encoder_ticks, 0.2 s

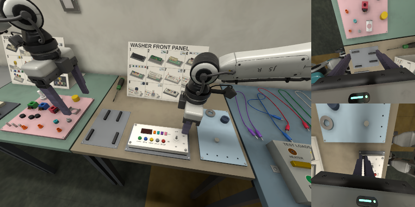R joints 108 29 -111 107 -78 74 -3, 420 -102 48, 0 0 -100, -97 23 0, 7. L joints 126 53 -120 98 -70 87 -57, 462 305 148, 0 0 -100, 99 -10 0, 101. Torso joints 280. Base. Camera 151 4 452, 71 3 -70, 4 -100 0
3277,2376,784,3264,1163,2891,2012,7,3485,2654,680,3168,1256,3040,1400,101,280,0,0,2048

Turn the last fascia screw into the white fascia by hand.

3297,2371,758,3265,1176,2869,2315,0,3484,2654,679,3167,1256,3039,1400,101,280,0,0,2048
